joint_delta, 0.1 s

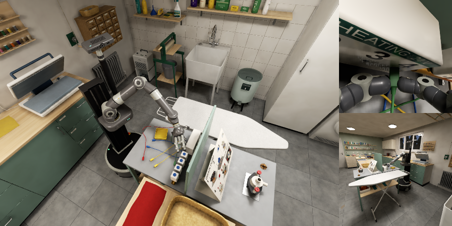R joints -67 54 -47 95 -43 23 127, 752 238 927, 74 -32 -59, 23 -71 66, 8, tips 0 -19 157, 30 95 176, 0 12 159, -30 95 176. Torso joints 710. Base. Camera 1153 -302 2134, -47 46 -75, 73 68 -4

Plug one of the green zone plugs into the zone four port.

R487515477497563491454492t500508496i500500500m500486492r500499501 B500500500
